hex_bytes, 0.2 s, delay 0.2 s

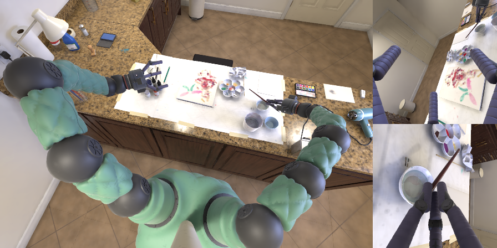R 490 893 572, -59 54 60, -38 -84 39, 10. L -99 609 541, 93 7 36, 32 32 -89, 102. Camera 980, 0 90 43, 100 0 0

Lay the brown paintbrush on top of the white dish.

7F576787A800800800FFF800800800800800800000
